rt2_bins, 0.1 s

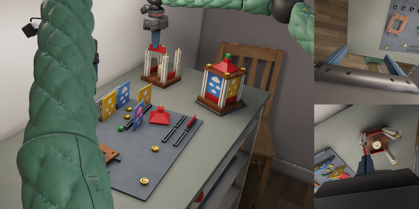R 959 -431 175, -9 1 -100, -12 -99 0, 2. L 687 362 340, 0 0 -100, 0 -100 0, 110. Base. Camera 216 852 709, 42 -77 -48, -85 -52 8

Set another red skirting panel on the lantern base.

0 129 128 127 128 128 128 254 128 128 128 128 128 128 0 128 128 128
